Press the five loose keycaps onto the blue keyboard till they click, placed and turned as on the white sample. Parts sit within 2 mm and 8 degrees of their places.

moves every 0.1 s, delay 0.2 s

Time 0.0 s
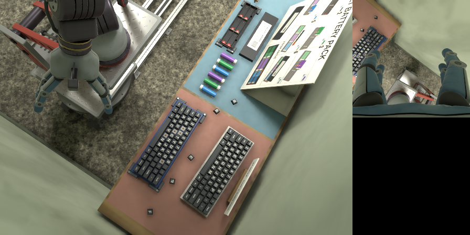C575 R441645298475585453405468493126t518426647i518574647m482574647r482426647e423575415

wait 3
R500501500e499493498
Re498489496
Re497486495
Re497485494
R500500500e497482494
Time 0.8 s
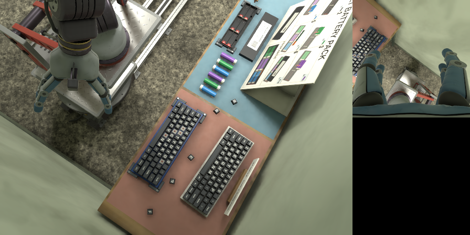C575 R441645298475585453405468493126t518426647i518574647m482574647r482426647e423571414

Re497480492
Re496478491
Re496476489
Re497475488
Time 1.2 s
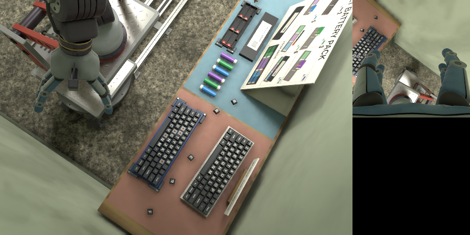C575 R441645298475585453405468493126t518426647i518574647m482574647r482426647e421565411

R500501499e497474486
Re498474485
Re498474485
Re498474484
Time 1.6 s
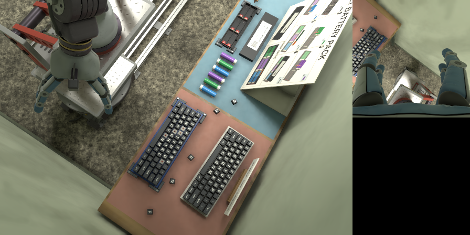C575 R441645298475585453405468493126t518426647i518574647m482574647r482426647e420554406

Re499474483
Re500475482
Re500476482
Re501477482
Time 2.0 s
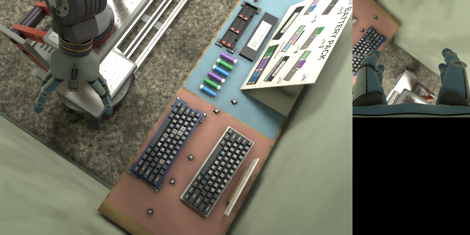C575 R441645298475585453405468493126t518426647i518574647m482574647r482426647e419543399

R500499500e501480484
Re501483486
Re501486488
Re501489490
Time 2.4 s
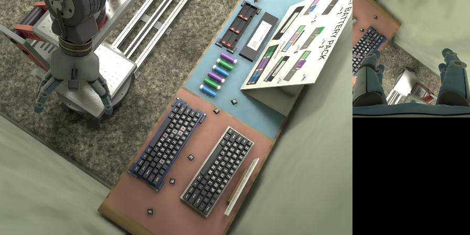C575 R441645298475585453405468493126t518426647i518574647m482574647r482426647e420533391

Re501491492
R499499500
Re500496497
hold
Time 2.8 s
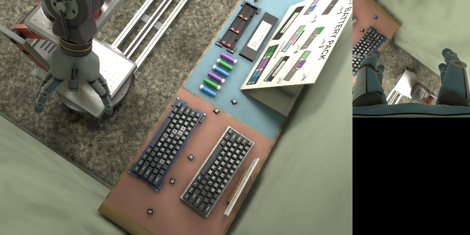C575 R441645298475585453405469493126t518426647i518574647m482574647r482426647e421528387

hold
R501500500
hold
hold
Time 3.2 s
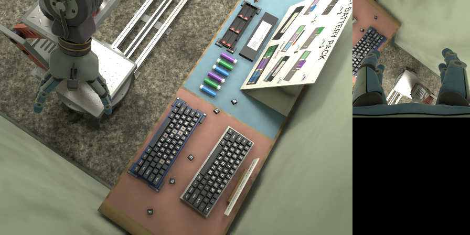C575 R441645298475585453405469493126t518426647i518574647m482574647r482426647e421527386

R502502499t500501500i500499500m500499500r500501500
R504504498501499499500t500505500i500495500m500495500r500505500
R509508497502497498500t500508500i500492500m500492500r500508500
R512511496503496496500t500510500i500490500m500490500r500510500
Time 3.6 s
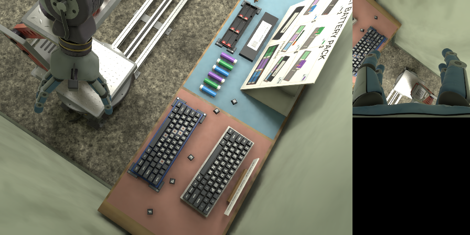C575 R441646298476585453405469493126t518426647i518573647m482573647r482427647e421527385

R514514494504495495500t500510500i500490500m500490500r500510500
R515514493504495495500t500508500i500490500m500490500r500510500
R516515493503495495500t500506500i500490500m500490500r500510500
R516515494503495495500t500505500i500489500m500489500r500511500
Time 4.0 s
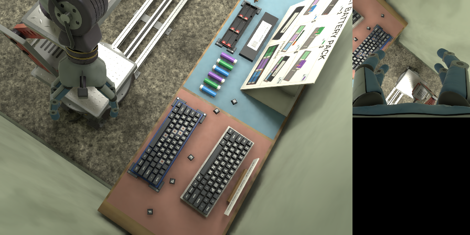C575 R447650296482588456404474486107t518438647i518562647m482562647r482438647e424527381

R516515494503495494500t500506500i500489500m500489500r500511500
R517516493502494494500t500507500i500489500m500489500r500511500
R517516493502494494500t500508500i500489500m500489500r500511500
R518516493502494494500t500508500i500489500m500489500r500511500
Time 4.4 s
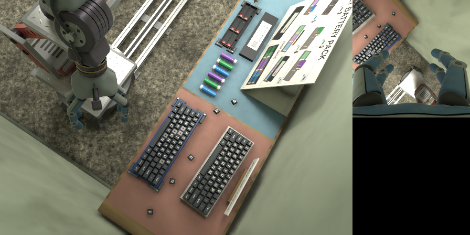C575 R455658293494591460404483477084t518447647i518547647m482547647r482453647e429529371

R518516493501494494500t500508500i500489500m500489500r500511500
R518517493501495494500t500508500i500489500m500489500r500511500
R519518493501495494500t500508500i500488500m500488500r500512500
R519518493500494494500t500509500i500488500m500488500r500512500
